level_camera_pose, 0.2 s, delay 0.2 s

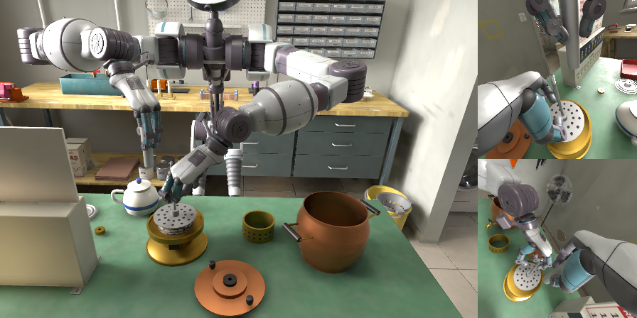R -229 324 775, 0 100 0, 61 0 -79, 15, tips 22 38 153, 30 74 154, 6 75 154. L -154 487 766, -28 94 20, 58 -1 81, 21, tips 24 -30 134, 25 -87 135, 9 -55 93. Base. Camera 1482, 1 43 90, 100 -2 0
R443581444500600500561500421015t500500500i500500500m500500500 L461622441472594520558499581021t500500500i500500500m500500500 B500500500

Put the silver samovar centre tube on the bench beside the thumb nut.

R429601445500600500560500420000t501511497i500494498m500496498 L457627442469593521557500582021t501500499
